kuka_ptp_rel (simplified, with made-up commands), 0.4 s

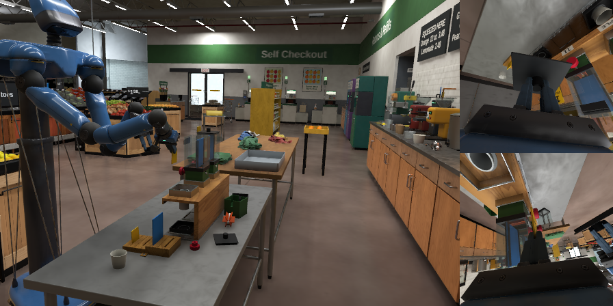R joints 0 49 61 49 -105 -73, 685 -51 363, -2 73 -69, -100 1 3, 2. L joints -20 15 126 9 -106 -31, 525 16 351, 48 -34 -81, 78 59 22, 20. Torso joints 702. Base. Camera 1324 -1489 634, -25 95 -18, 97 26 3

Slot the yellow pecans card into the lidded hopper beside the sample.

R: GRIP(0.0)
L: PTP_REL {A1 1.58, A2 10.61, A3 -4.14, A4 -4.34, A5 -2.10, A6 12.83}
L: GRIP(0.0)
